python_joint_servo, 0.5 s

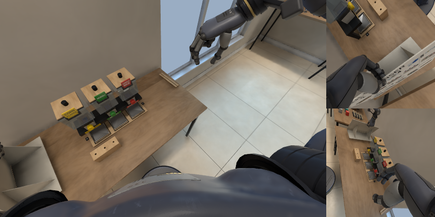R joints 120 66 -101 113 126 -68 -30, 435 -202 1346, 1 0 -100, 24 97 0, 35, tips 15 22 125, 24 71 125, 6 71 125, -10 40 66, -22 39 60. L joints 81 87 -111 65 101 -63 -84, 314 716 1033, -32 54 -78, -39 67 63, 0, tips 15 -39 124, 23 -51 124, 6 -51 125, -10 -41 57, -20 -38 54. Torso joints 902. Base. Camera 119 -10 1599, 52 -9 -85, -16 -99 0
right.servo_j([2.099, 1.150, -1.755, 1.970, 2.194, -1.194, -0.529])
right.gripper.move(0.035)
right.move_thumb(0.015, 0.022, 0.125)
right.move_index(0.024, 0.071, 0.125)
right.move_middle(0.006, 0.071, 0.125)
right.move_ring(-0.010, 0.040, 0.066)
right.move_little(-0.022, 0.039, 0.060)
left.servo_j([1.413, 1.518, -1.941, 1.136, 1.769, -1.101, -1.460])
left.gripper.move(0.000)
left.move_thumb(0.015, -0.039, 0.124)
left.move_index(0.023, -0.051, 0.124)
left.move_middle(0.006, -0.051, 0.125)
left.move_ring(-0.010, -0.041, 0.057)
left.move_little(-0.020, -0.038, 0.054)
torso.move(0.902)
base.move(0.000, 0.000, 0.000)

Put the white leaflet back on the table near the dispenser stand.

right.servo_j([2.099, 1.154, -1.754, 1.971, 2.194, -1.194, -0.531])
right.gripper.move(0.034)
right.move_little(-0.021, 0.040, 0.059)
left.servo_j([1.439, 1.683, -1.863, 1.522, 1.569, -1.166, -1.086])
left.move_thumb(0.020, -0.076, 0.103)
left.move_index(0.020, -0.036, 0.116)
left.move_middle(0.004, -0.032, 0.114)
left.move_little(-0.020, -0.038, 0.055)
